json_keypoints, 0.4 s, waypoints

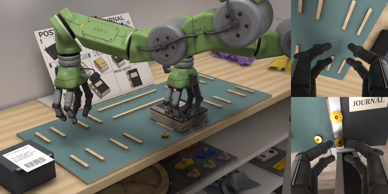R 327 49 72, -2 0 -100, -11 -99 0, 25, tips 18 -20 146, 18 21 146, -18 18 146, -18 -18 145. L 481 330 110, 0 0 -100, -32 95 0, 32, tips 18 24 147, 18 -24 146, -18 -24 147, -18 24 146. Base. Camera -495 939 626, 69 -62 -38, -67 -74 -2
{"right": {"points": [329.4, 48.5, 192.1, 329.2, 71.6, 72.2, 324.2, 26.5, 72.1], "thumb": [18.2, -20.3, 146.3], "index": [18.4, 21.2, 146.1], "middle": [-18.4, 18.2, 145.6], "ring": [-18.4, -18.3, 145.3]}, "left": {"points": [480.8, 329.9, 229.5, 472.8, 354.6, 109.4, 489.7, 304.9, 109.6], "thumb": [18.5, 24.1, 146.7], "index": [18.4, -24.4, 146.2], "middle": [-18.4, -23.8, 146.7], "ring": [-18.4, 23.8, 146.4]}, "base": [0.0, 0.0, 0.000]}

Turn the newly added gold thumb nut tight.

{"right": {"points": [340.1, 45.6, 193.1, 319.7, 62.7, 73.8, 336.5, 19.1, 73.9], "thumb": [18.2, -20.8, 146.4], "index": [18.4, 21.4, 146.7], "middle": [-18.4, 20.8, 146.7], "ring": [-18.4, -21.3, 146.3]}, "left": {"points": [480.7, 329.9, 229.5, 472.7, 354.6, 109.4, 489.7, 304.9, 109.5], "thumb": [18.5, 23.3, 146.6], "index": [18.4, -25.0, 147.0], "middle": [-18.4, -23.5, 146.8], "ring": [-18.4, 23.1, 146.3]}, "base": [0.0, -0.2, 0.000]}
